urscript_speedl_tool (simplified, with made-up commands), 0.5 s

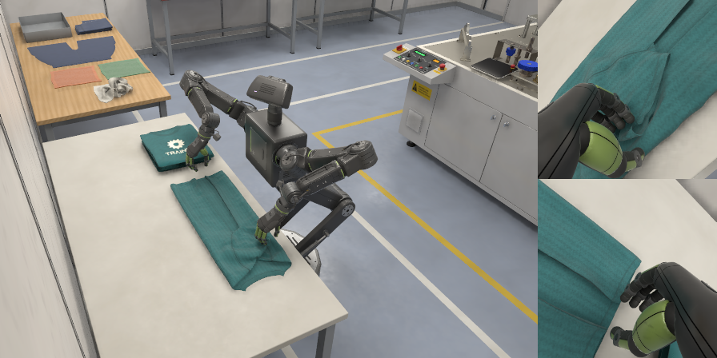R -283 1189 1753, 17 98 8, -87 18 -46, 34, tips 15 22 124, 21 71 126, 4 72 125, -12 72 121, -28 74 109. L 27 1234 1347, 13 99 6, 95 -14 28, 34, tips 15 -22 124, 21 -71 125, 4 -71 125, -13 -72 122, -28 -73 109. Base. Camera 1274, 1 58 81, 100 -2 0

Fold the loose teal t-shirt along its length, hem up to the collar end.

right: speedl(in_tool([0.000, 0.000, 0.000, 0.00, 0.00, 0.00]), a=5)
right: rq_move(164)
right: set_thumb([0.000, 0.000, 0.000])
right: set_index([0.000, 0.000, 0.000])
right: set_middle([0.000, 0.000, 0.000])
right: set_ring([0.000, 0.000, 0.000])
right: set_little([0.000, 0.000, 0.000])
left: speedl(in_tool([0.002, 0.040, -0.004, -0.13, 0.04, 0.00]), a=5)
left: rq_move(163)
left: set_thumb([0.000, 0.000, 0.000])
left: set_index([0.000, 0.000, 0.000])
left: set_middle([0.000, 0.000, 0.000])
left: set_ring([0.000, 0.000, 0.000])
left: set_little([0.000, 0.000, 0.000])
set_base([0.000, 0.000, 0.000])
